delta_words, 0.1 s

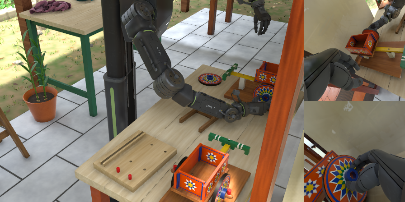R 485 789 1259, 55 0 84, 84 0 -55, 25, tips 12 21 105, 20 58 105, 5 59 105, -8 36 48, -18 35 43. L 514 618 1592, -1 100 0, -37 0 93, 17, tips 13 -24 105, 20 -54 105, 5 -54 105, -8 -34 55, -17 -33 50. Base. Camera 872, 0 54 84, 100 0 0

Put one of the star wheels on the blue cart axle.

R right 3 away 3 tipaway 1 ccw 1 tipright 1 close 15t501508498i499497499m500497499r500500500l500500500 L right 0 open 1t500500500m500500500r500500499l500500500 B500500500
